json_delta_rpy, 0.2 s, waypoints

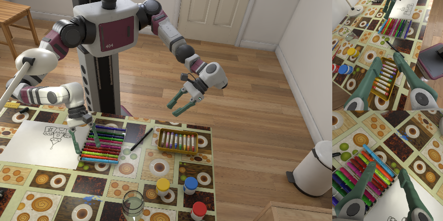R 454 -352 823, 60 -12 -79, -23 -97 -3, 58. L 553 -23 919, -16 -75 -64, -98 21 0, 30. Camera 1018 -537 1591, -50 51 -70, 64 77 10

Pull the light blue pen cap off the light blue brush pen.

{"right": {"position": {"x": 19.9, "y": 14.0, "z": -4.9}, "rotation": {"roll": 0.1, "pitch": -3.1, "yaw": 13.1}, "grip": 0.18}, "left": {"position": {"x": 0.0, "y": -0.4, "z": -0.5}}}
